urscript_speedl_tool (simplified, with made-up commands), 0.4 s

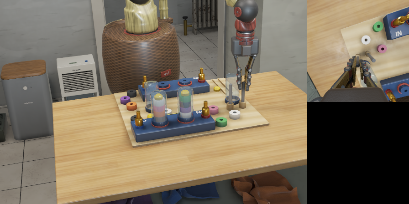R 295 665 1485, 0 100 -1, -100 0 4, 10. Base. Camera 769, -2 44 90, 100 6 0

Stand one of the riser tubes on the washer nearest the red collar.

speedl(in_tool([0.000, 0.004, -0.098, 0.00, 0.00, 0.00]), a=5)
rq_move(242)
set_base([0.000, 0.000, 0.000])
